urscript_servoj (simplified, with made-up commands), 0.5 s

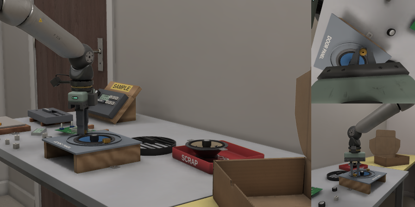R joints -10 6 4 115 0 59 64, 435 96 77, 0 0 -100, 76 65 0, 21. Torso joints 361. Camera -320 -1269 408, 60 79 -16, 80 -60 0
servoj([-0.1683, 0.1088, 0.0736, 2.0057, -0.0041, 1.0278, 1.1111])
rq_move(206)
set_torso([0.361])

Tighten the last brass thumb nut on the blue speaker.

servoj([-0.2389, 0.1068, 0.0004, 2.0078, 0.0016, 1.0242, 2.1851])
rq_move(255)
